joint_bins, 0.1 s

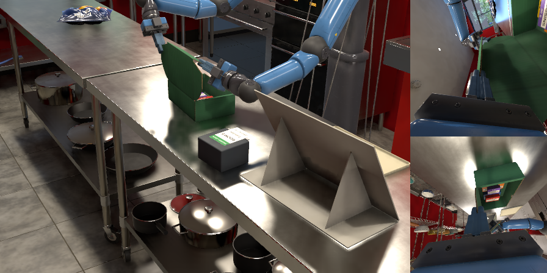R joints 13 45 61 43 -108 -85, 672 -201 1160, 4 66 -75, -100 8 2, 2. L joints 8 30 52 101 -86 -39, 650 71 1176, 22 -96 18, 53 -4 -84, 2. Torso joints 845. Base. Camera 1586 1641 1801, -46 -77 -44, -86 52 0

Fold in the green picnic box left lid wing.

128 128 127 128 128 128 0 129 123 147 117 132 171 38 128 128 128 128
